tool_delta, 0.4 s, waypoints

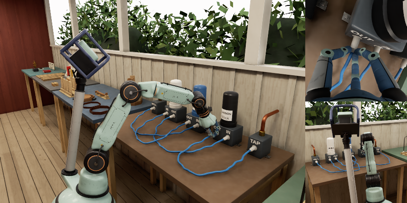R 336 550 1147, 44 88 19, 52 -8 -85, 4, tips 0 -21 145, 3 1 146, -5 -1 146. Base. Camera 607, -1 29 96, 100 2 0

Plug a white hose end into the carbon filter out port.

R502500502500501501549t500537475i459478449m543478447 B500500500
